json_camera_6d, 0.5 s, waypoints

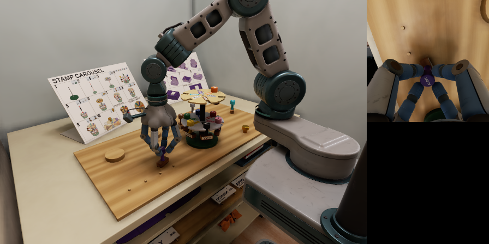R -73 86 688, 2 90 44, 22 -43 88, 28, tips 0 -23 157, 23 0 158, 0 24 157, -24 0 157. Base. Camera 452, -2 -90 -43
{"arm": {"position": [-0.073, 0.086, 0.688], "rotation": [-0.975, -0.075, 0.207, 0.219, -0.430, 0.876], "gripper": 0.028, "thumb": [0.000, -0.023, 0.157], "index": [0.023, 0.000, 0.158], "middle": [0.000, 0.024, 0.157], "ring": [-0.024, 0.000, 0.157]}, "base": [0.000, 0.000, 0.000]}

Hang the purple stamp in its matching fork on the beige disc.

{"arm": {"position": [-0.074, 0.074, 0.684], "rotation": [-0.973, -0.079, 0.215, 0.228, -0.430, 0.874], "gripper": 0.008, "thumb": [0.000, -0.017, 0.155], "index": [0.011, 0.000, 0.153], "middle": [0.000, 0.014, 0.154], "ring": [-0.014, 0.000, 0.154]}, "base": [0.000, 0.000, 0.000]}
